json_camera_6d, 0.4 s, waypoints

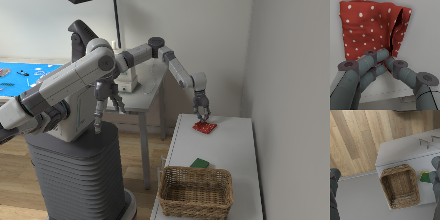R -192 27 1030, 3 86 51, 37 -48 80, 126, tips 0 -75 146, 12 74 147, -12 74 147. L 212 51 1665, 16 90 41, -79 -13 59, 0, tips 0 8 146, 12 -2 148, -12 -3 148. Camera 926, -3 -86 -51
{"right": {"position": [-0.192, 0.027, 1.030], "rotation": [-0.931, -0.164, 0.328, 0.365, -0.479, 0.798], "gripper": 0.126, "thumb": [0.000, -0.075, 0.146], "index": [0.012, 0.074, 0.147], "middle": [-0.012, 0.074, 0.147]}, "left": {"position": [0.212, 0.051, 1.665], "rotation": [-0.586, 0.419, -0.694, -0.795, -0.132, 0.592], "gripper": 0.000, "thumb": [0.000, 0.008, 0.146], "index": [0.012, -0.002, 0.148], "middle": [-0.012, -0.003, 0.148]}}

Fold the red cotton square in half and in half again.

{"right": {"position": [-0.192, 0.027, 1.030], "rotation": [-0.930, -0.163, 0.328, 0.365, -0.479, 0.798], "gripper": 0.126, "thumb": [0.000, -0.075, 0.146], "index": [0.012, 0.074, 0.147], "middle": [-0.012, 0.074, 0.147]}, "left": {"position": [0.219, 0.041, 1.653], "rotation": [-0.587, 0.416, -0.695, -0.734, 0.090, 0.674], "gripper": 0.000, "thumb": [0.000, -0.003, 0.141], "index": [0.012, 0.007, 0.143], "middle": [-0.012, 0.006, 0.144]}}
